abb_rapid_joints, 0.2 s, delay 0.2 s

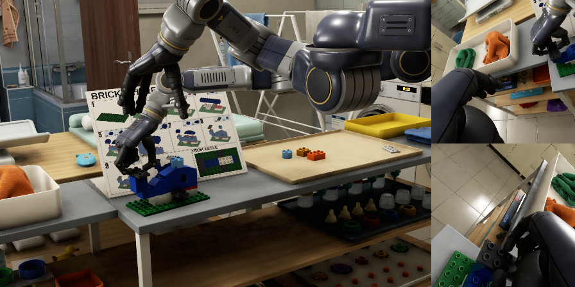R joints -20 83 -75 22 93 -58 -36, 603 198 93, 0 -2 -100, 33 94 -2, 16, tips 17 25 107, 17 67 108, 6 45 63, -10 43 56, -22 42 50. L joints -24 101 60 115 -75 -112 -83, 400 334 292, 0 0 -100, -100 0 0, 96, tips 15 12 123, 21 -106 124, 4 -106 125, -13 -107 122, -28 -104 102. Torso joints 578. Base. Camera -282 1101 487, 57 -79 -25, -82 -58 -3
T_ROB_R: MoveAbsJ [-20.5,82.6,-74.8,21.7,93.2,-57.7,-35.6], vmax, fine, tool0;
T_ROB_R: g_MoveTo 15.7;
T_ROB_R: Set_thumb [16.7,25.1,107.1];
T_ROB_R: Set_index [17.1,66.9,108.3];
T_ROB_R: Set_middle [6.1,44.7,62.5];
T_ROB_R: Set_ring [-10.1,43.1,55.6];
T_ROB_R: Set_little [-22.0,42.1,50.4];
T_ROB_L: MoveAbsJ [-24.5,101.4,59.5,115.0,-74.7,-111.9,-83.0], vmax, fine, tool0;
T_ROB_L: g_MoveTo 96.0;
T_ROB_L: Set_thumb [15.1,12.0,123.1];
T_ROB_L: Set_index [21.1,-105.7,124.2];
T_ROB_L: Set_middle [4.0,-106.2,125.3];
T_ROB_L: Set_ring [-12.5,-106.9,121.5];
T_ROB_L: Set_little [-28.1,-104.4,102.2];
Set_torso [578.0];
Set_base [0.0,0.0,0.0];

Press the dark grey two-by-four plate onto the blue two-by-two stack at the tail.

T_ROB_R: MoveAbsJ [-20.0,81.7,-74.6,22.3,93.0,-56.5,-36.0], vmax, fine, tool0;
T_ROB_R: g_MoveTo 0.7;
T_ROB_R: Set_thumb [18.2,40.1,100.0];
T_ROB_R: Set_index [20.1,52.9,101.3];
T_ROB_R: Set_middle [6.1,44.8,62.4];
T_ROB_R: Set_ring [-10.2,43.4,55.5];
T_ROB_R: Set_little [-21.6,42.1,50.3];
T_ROB_L: MoveAbsJ [-24.5,101.3,59.6,114.9,-74.6,-111.9,-82.9], vmax, fine, tool0;
Set_base [0.2,0.2,0.0];
